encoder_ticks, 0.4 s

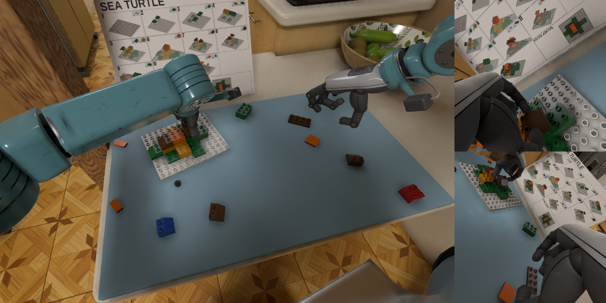R joints 65 104 -54 129 92 -44 4, 431 -380 136, 0 0 -100, 91 42 0, 26, tips 16 18 106, 17 75 107, 7 44 74. L joints 96 -8 -89 69 45 -85 86, 595 -100 68, -2 -1 -100, -99 -12 2, 16, tips 17 -25 107, 18 -67 108, 6 -45 63. Torso joints 172. Base. Head -24 52. Camera 198 -31 471, 56 -25 -79, -41 -91 0
2783,3234,1431,3517,3100,1544,2089,26,16,18,106,17,75,107,7,44,74,3138,1954,1031,2829,2563,1081,3026,16,17,-25,107,18,-67,108,6,-45,63,172,0,0,2048,1775,2641

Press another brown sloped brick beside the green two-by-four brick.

2783,3234,1431,3516,3100,1544,2089,26,16,18,106,16,76,107,7,43,74,3133,1956,1029,2831,2558,1081,3033,1,17,-33,104,19,-57,104,6,-45,63,172,0,0,2048,1775,2640
